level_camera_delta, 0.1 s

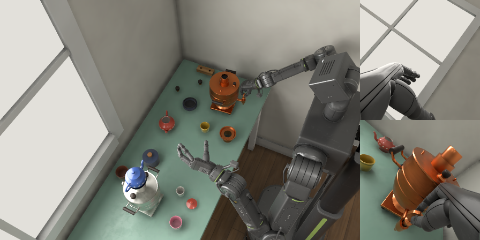R 212 1603 1168, -10 99 0, -87 -9 49, 0, tips 13 30 105, 14 45 106, 6 38 53, -8 36 47, -18 35 43. L -52 1109 600, -27 -2 96, 92 30 26, 81, tips 13 10 103, 18 -89 104, 3 -90 105, -11 -90 102, -24 -88 86. Base. Camera 1748, -8 84 54, 100 9 0

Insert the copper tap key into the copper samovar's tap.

R500507500t502512496i502489495m500500500r500499500l501499501 L500500500 B500500500
